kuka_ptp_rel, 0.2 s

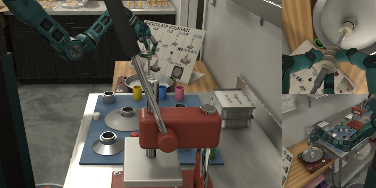R joints -64 33 93 -40 -83 -116, 404 474 1009, 24 35 -90, -97 9 -23, 27, tips 0 -21 152, 19 11 151, -20 11 152. Torso joints 710. Base. Camera 916 -831 1458, -35 83 -43, 92 39 0

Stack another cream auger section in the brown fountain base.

PTP_REL {A1 -0.12, A2 -3.39, A3 -2.32, A4 -1.25, A5 5.60, A6 4.82}
GRIP(12.0)
SET_thumb({thumb_x 0.0, thumb_y -2.8, thumb_z 1.2})
SET_index({index_x 4.7, index_y 3.2, index_z 2.7})
SET_middle({middle_x -4.3, middle_y 1.6, middle_z 2.5})
